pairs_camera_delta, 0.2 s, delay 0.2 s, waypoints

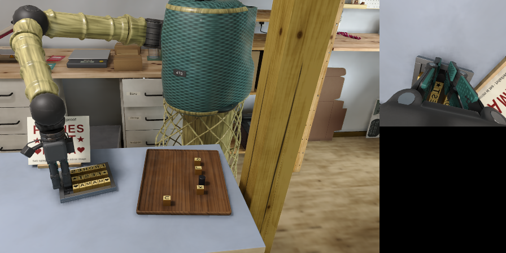R -386 159 903, -4 88 46, -40 -44 80, 19. Base. Camera 1460, 4 -88 -47

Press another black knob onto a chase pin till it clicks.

position x=+0 y=-2 z=-1 rotation rx=+0.0 ry=-0.1 rz=+0.5 grip=+10 | base forward=+0 left=+0 turn_left=+0.1
